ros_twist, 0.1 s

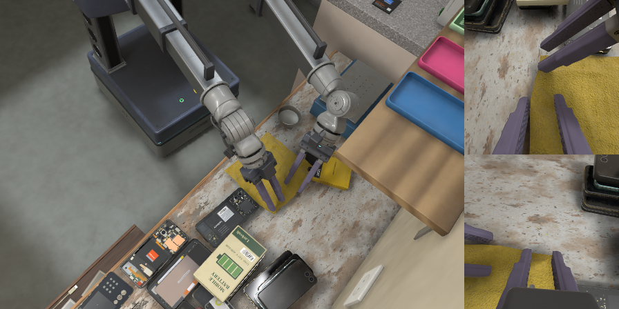R 912 -263 796, 64 6 -77, 10 -99 0, 24. L 907 -190 796, 17 -62 -76, -96 -27 0, 30. Camera 1074 -638 1740, -31 35 -88, 65 76 7

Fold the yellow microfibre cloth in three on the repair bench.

right_twist: {linear: {x: 0.019, y: -0.001, z: -0.055}, angular: {x: -0.04, y: 0.43, z: 0.05}}
right_gripper: {position: 0.024}
left_twist: {linear: {x: 0.018, y: -0.010, z: -0.054}, angular: {x: 0.36, y: 0.12, z: 0.19}}
left_gripper: {position: 0.030}
